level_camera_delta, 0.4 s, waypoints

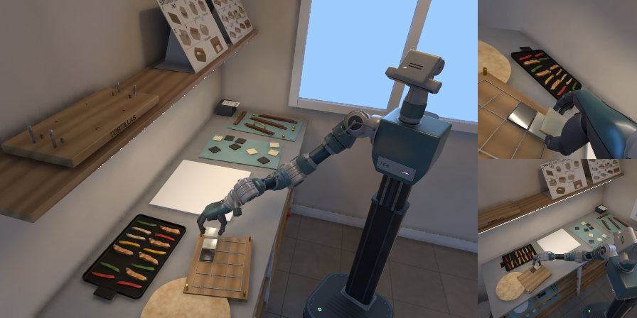R -70 922 941, -9 99 -8, -99 -8 10, 47, tips 15 15 124, 23 78 125, 6 78 125, -10 42 56, -22 42 51. Base. Camera 1009, 2 53 84, 100 -3 0

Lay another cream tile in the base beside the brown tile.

R484504412499500502485t501513498i499492499m500493498r500499501l500500500 B500500500
